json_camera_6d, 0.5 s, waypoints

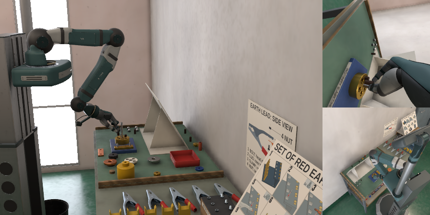R -220 112 1942, 68 73 -5, 37 -29 88, 1, tips 15 35 125, 16 57 126, 6 45 63. Base. Camera 685, -1 -97 -25
{"arm": {"position": [-0.220, 0.112, 1.942], "rotation": [-0.630, 0.622, 0.465, 0.367, -0.290, 0.884], "gripper": 0.001, "thumb": [0.015, 0.035, 0.125], "index": [0.016, 0.057, 0.126], "middle": [0.006, 0.045, 0.063]}, "base": [0.000, 0.000, 0.000]}

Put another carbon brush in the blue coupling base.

{"arm": {"position": [-0.219, 0.121, 1.945], "rotation": [-0.631, 0.620, 0.466, 0.366, -0.291, 0.884], "gripper": 0.000, "thumb": [0.016, 0.043, 0.122], "index": [0.017, 0.049, 0.123], "middle": [0.006, 0.045, 0.063]}, "base": [0.000, 0.000, 0.000]}
